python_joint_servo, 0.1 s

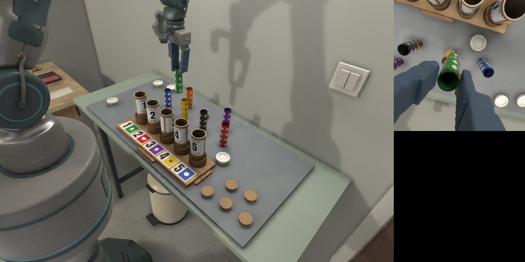R joints -27 29 102 0 48 9, 512 249 258, 0 0 -100, -31 95 0, 28. Torso joints 326. Base. Camera 191 -571 667, 35 69 -63, 90 -43 3
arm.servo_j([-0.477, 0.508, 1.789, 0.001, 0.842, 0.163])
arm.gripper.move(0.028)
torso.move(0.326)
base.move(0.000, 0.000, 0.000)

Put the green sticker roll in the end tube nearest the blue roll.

arm.servo_j([-0.542, 0.424, 1.903, 0.007, 0.820, 0.223])
arm.gripper.move(0.026)
